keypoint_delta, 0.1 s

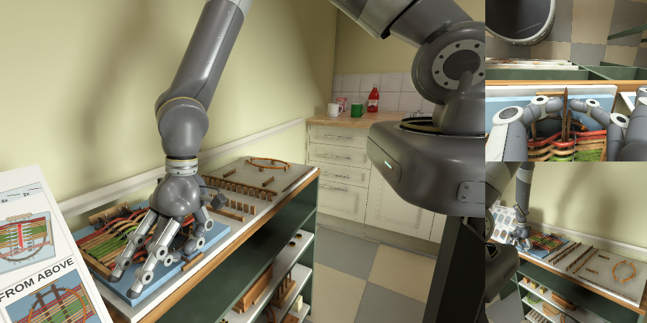R -135 339 440, -8 99 -11, -57 -14 -81, 10, tips 0 -18 158, 30 123 159, 0 16 161, -30 121 160. Base. Camera 390, -1 31 95, 100 4 0

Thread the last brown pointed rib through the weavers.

R510493487509501510502503504t500500500i500502499m500500500r500504497 B500500500
